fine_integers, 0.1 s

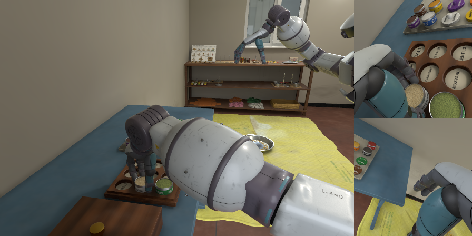R 591 -363 1117, 0 0 -100, 100 0 0, 119, tips 21 -14 152, 30 130 154, 6 130 155. L 777 472 846, 0 0 -100, -84 54 0, 49, tips 21 -23 153, 34 -92 155, 9 -93 154. Base. Camera 439 960 1265, 39 -85 -35, -91 -40 -2
59062,-36346,111699,22216,22208,10,11900,2126,-1354,15192,2996,12955,15362,573,13023,15453,77675,47237,84615,15004,-27561,50,4874,2113,-2347,15326,3410,-9245,15483,913,-9277,15433,0,0,0

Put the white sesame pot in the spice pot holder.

59068,-36351,111705,22219,22203,15,11900,2124,-1353,15192,2996,12954,15362,572,13023,15453,77674,47235,84652,15004,-27560,48,5502,2119,-1991,15320,3406,-9593,15482,911,-9622,15430,0,-3,-1
